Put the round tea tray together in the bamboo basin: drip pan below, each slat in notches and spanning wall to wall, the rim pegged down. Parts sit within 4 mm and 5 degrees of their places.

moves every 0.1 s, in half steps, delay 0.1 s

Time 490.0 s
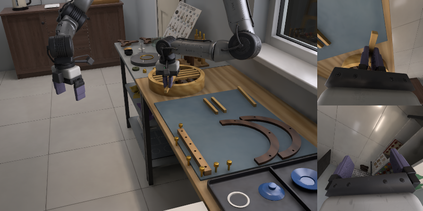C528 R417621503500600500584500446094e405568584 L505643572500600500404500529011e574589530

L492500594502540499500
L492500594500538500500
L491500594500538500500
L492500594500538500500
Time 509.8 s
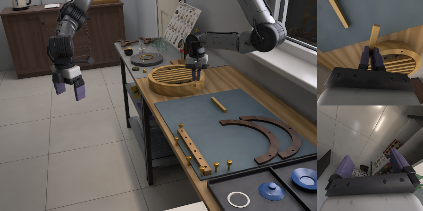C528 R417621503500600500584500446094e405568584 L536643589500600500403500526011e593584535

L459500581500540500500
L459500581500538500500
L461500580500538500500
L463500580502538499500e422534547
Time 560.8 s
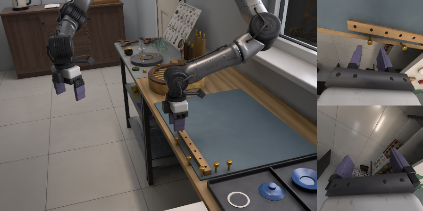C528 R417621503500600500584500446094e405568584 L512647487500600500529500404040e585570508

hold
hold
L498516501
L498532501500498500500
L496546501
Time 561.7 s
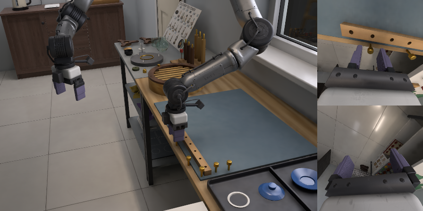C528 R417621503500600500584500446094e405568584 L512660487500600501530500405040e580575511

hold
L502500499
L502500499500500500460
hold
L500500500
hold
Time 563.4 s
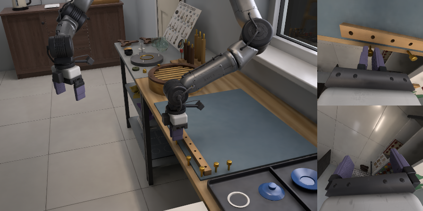C528 R417621503500600500584500446094e405568584 L512656488500600500530500405014e582574510

L535450550500508500500
L551466574500510500500
L558482586500512500500
L558490595500514500500
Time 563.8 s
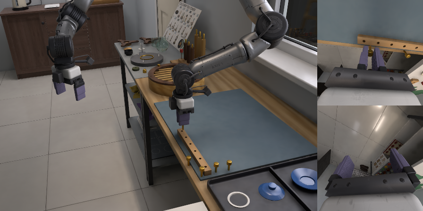C528 R417621503500600500584500446094e405568584 L521648501500600500524500403014e595569513

L553492599500514500500
L543490601502516499500
L531488604502518499500e532492520
L517484607500518500500
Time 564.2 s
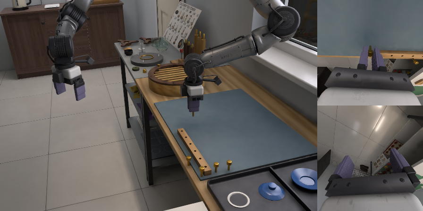C528 R417621503500600500584500446094e405568584 L531646523500600500512500401014e605566518

L507484609500518500500
L499484610502520499500
L493482611502520499500
L490482610500520500500
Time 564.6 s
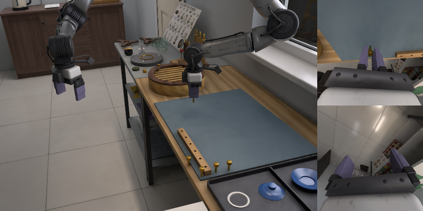C528 R417621503500600500584500446094e405568584 L531642546500600500498500400014e606571525

L489482608500520500500
L489482608500520500500
L489482608500520500500
L490484610500520500500
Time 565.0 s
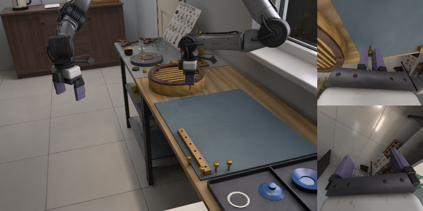C528 R417621503500600500584500446094e405568584 L528638569500600500483500401014e602580535

L491488611500520500500e466542555
L491490611502520499500
L488492608502520499500
L490496610500520500500
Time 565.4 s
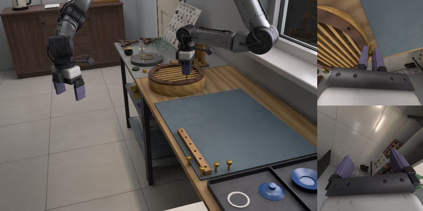C528 R417621503500600500584500446094e405568584 L526636593500600500469500405014e594588548

L489498612500520500500
L491498611500520500500
L490498610502520499500
L490498610502520499500e456520572
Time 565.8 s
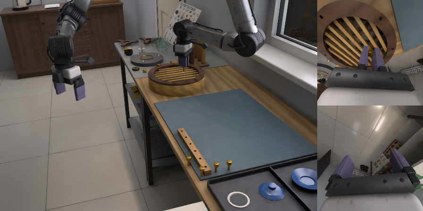C528 R417621503500600500584500446094e405568584 L524636616500600500455500411014e586594564

L490498610500520500500e454516573
L488498610500520500500e455510576
L490498610500520500500e456506578
L490498610502520499500
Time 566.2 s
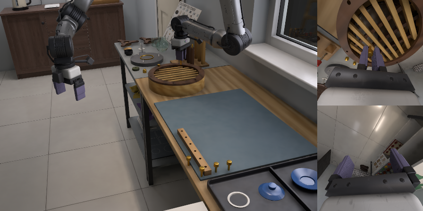C528 R417621503500600500584500446094e405568584 L522636640500600500442500419014e576597580

L491500605502520499500
L493508585502516499500
L495518558501510502500
L499522529
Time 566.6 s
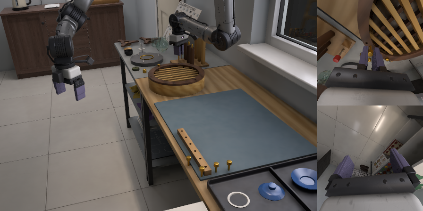C528 R417621504500600500584500446094e405568584 L520637658500600500433500426014e569596593

L499516509502502499500
L500508500
L499504498500500500500
hold
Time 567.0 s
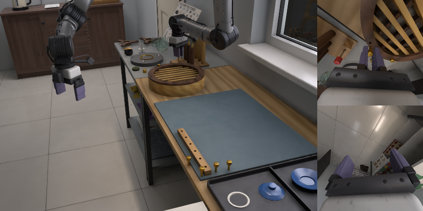C528 R417621503500600500584500446094e405568584 L520640659500600500432500426014e569596594

hold
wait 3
L500502500
L502506499
L502514499
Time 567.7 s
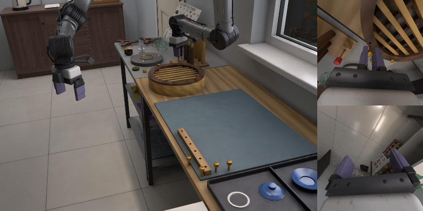C528 R417621503500600500584500446094e405568584 L520640659500600500433500426014e569596594

L500520500
L500520500
L500520500
L500520500
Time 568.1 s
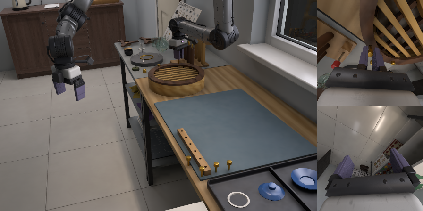C528 R417621503500600500584500446094e405568584 L520644659500600500433500426014e568596593

L500520500
L500520500
L500518500
L500512500
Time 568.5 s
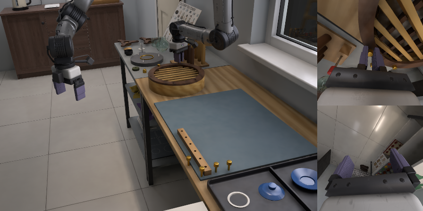C528 R417621503500600500584500446094e405568584 L520648659500600500432500426014e568596593

L498508501
hold
hold
L500504500500500500514
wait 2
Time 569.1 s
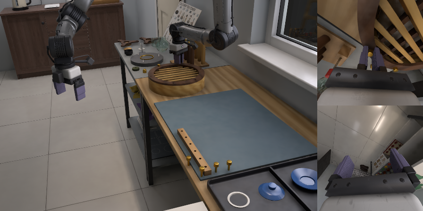C528 R417621503500600500584500446094e405568584 L520649659501600500432501426014e568596593

hold
hold
hold
hold
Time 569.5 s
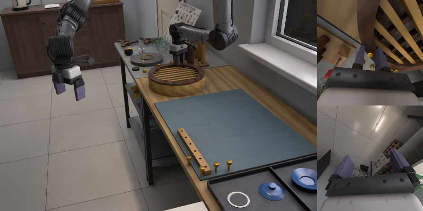C528 R417621503500600500584500446094e405569584 L520650659500600500432500426028e568596593

hold
L500478500e497500497
L501460493
L503464458500502500500
L508482419498506501500
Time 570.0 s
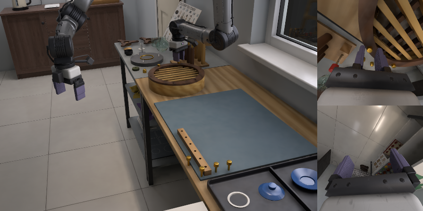C528 R417621504500600500584500446094e405568584 L520644656500600501432501427028e569596590

L512496390498508501500
L511500383500508500500
L510500386500508500500e525502397
L512500385500508500500e523496396
